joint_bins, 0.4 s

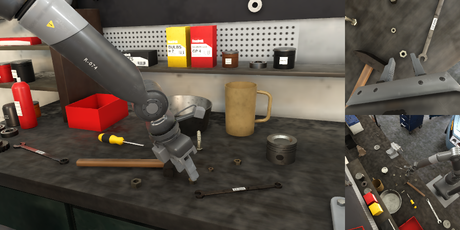R joints -49 21 -1 116 14 20 157, 422 447 909, 21 36 -91, 86 -51 0, 44. Camera 659 -138 1279, -39 86 -33, 92 40 -5

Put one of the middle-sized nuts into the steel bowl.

128 130 128 127 128 128 128 102
